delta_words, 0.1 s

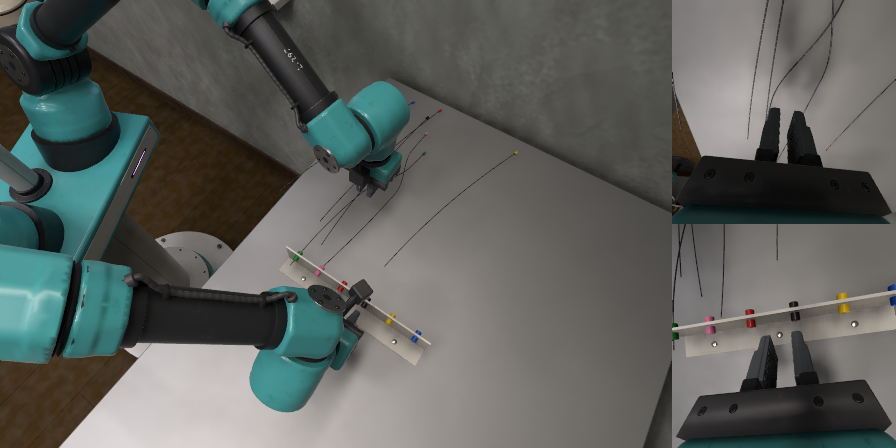R 0 668 162, 36 77 52, 82 0 -57, 20. L 51 653 417, 0 100 -1, 82 0 -58, 13. Camera 1564, -2 89 45, 100 2 0

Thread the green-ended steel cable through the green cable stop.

R right 0 L right 38 down 5 away 36 tipaway 0
